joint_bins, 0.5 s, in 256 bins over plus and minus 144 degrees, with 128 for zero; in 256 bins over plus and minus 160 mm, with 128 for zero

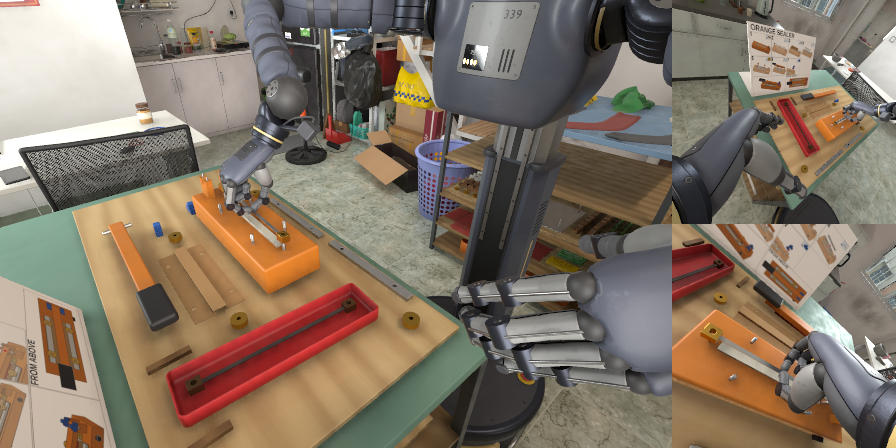R joints 96 46 -121 115 40 -62 92, 531 -197 93, 0 -4 -100, 100 -7 0, 0, tips 17 38 107, 19 52 108, 7 44 67, -10 42 60, -22 41 54. L joints 34 50 -7 87 102 -89 20, 517 298 255, -36 -74 -57, -93 31 18, 96, tips 15 12 123, 21 -106 124, 4 -106 125, -13 -107 122, -28 -104 102. Torso joints 730. Base. Camera 766 371 441, -51 -67 -54, -78 63 -3

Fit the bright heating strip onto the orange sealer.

127 128 128 127 127 128 128 1 128 128 128 128 128 128 128 128 128 128 128 128 128 128 128 128 128 128 128 128 128 128 255 128 128 128 128 128 128 128 128 128 128 128 128 128 128 128 128 128 128 128
